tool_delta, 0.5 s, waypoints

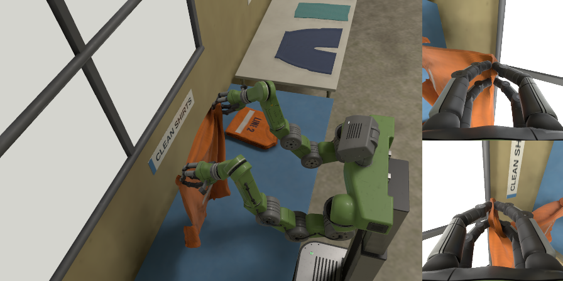R -123 1105 1138, -83 49 27, 47 87 -16, 0, tips 19 -7 147, 18 9 148, -18 8 148, -18 -7 148. L -248 1104 768, -83 49 27, -47 -87 16, 0, tips 17 6 147, 18 -10 147, -18 -8 147, -18 8 148. Base. Camera 2710, -10 76 64, 99 13 0

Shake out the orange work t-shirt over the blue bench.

R488499511499500499500t499536474i500451460m500452459r500547459 L512499512501500499500t501465474i500549459m500548460r500450457 B501501500
